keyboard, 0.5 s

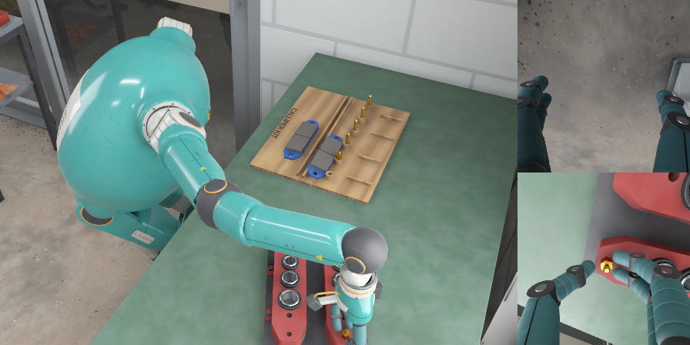R 158 893 535, 0 100 0, -23 0 97, 21, tips 0 -19 145, 12 19 146, -12 19 146. L -261 1595 1588, 0 100 0, 10 0 -100, 126, tips 0 75 145, 12 -74 147, -12 -74 147. Base. Camera 1812, 0 68 73, 100 0 0

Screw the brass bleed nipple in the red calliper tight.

R> d1 w1 q1 x9 thumb 0 6 0 index 0 -4 0 middle 0 -4 0
